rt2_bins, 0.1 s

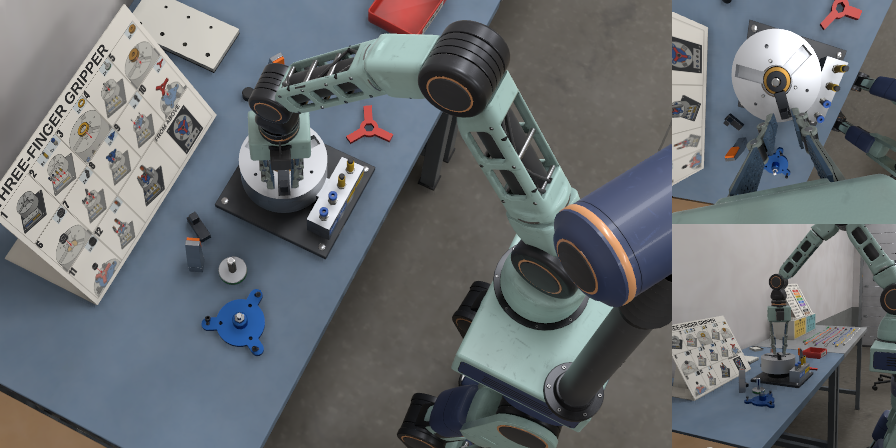R 492 -2 146, 0 1 -100, -86 -52 -1, 28. Base. Camera 49 682 1849, 17 -35 -92, -89 -47 1

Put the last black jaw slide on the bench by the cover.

0 128 128 123 128 128 128 204 128 128 128
